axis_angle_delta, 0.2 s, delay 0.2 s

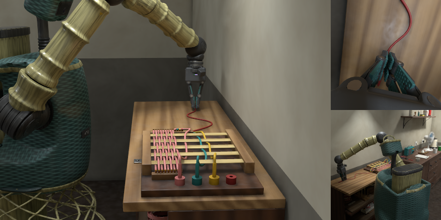R 562 261 23, 5 -19 -98, -96 -26 0, 4. Base. Camera 925 -1334 432, -28 92 -26, 96 29 0

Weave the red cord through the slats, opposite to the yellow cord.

position: 0.0 0.0 1.6; rotation: -0.77 -0.58 -0.25 0.1; gripper: 0.0
base: 0.0 0.0 0.0
